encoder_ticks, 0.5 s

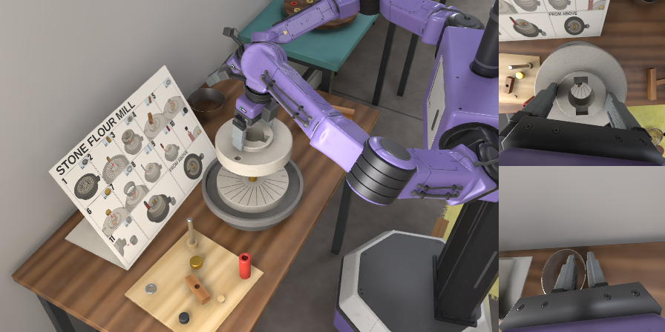R joints 93 41 70 78 46 38 62, 744 -221 71, 75 12 -64, -5 -97 -24, 22. L joints 127 40 67 95 85 99 -11, 536 161 238, 12 -8 -99, -50 -87 1, 90. Torso joints 623. Camera 358 1040 1065, 14 -67 -72, -98 -21 0
3106,2510,2848,2937,2575,2483,2752,22,3492,2503,2807,3125,3015,3169,1926,90,623

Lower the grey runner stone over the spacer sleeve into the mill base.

3108,2515,2848,2945,2570,2485,2756,22,3493,2512,2804,3129,3010,3169,1925,80,623
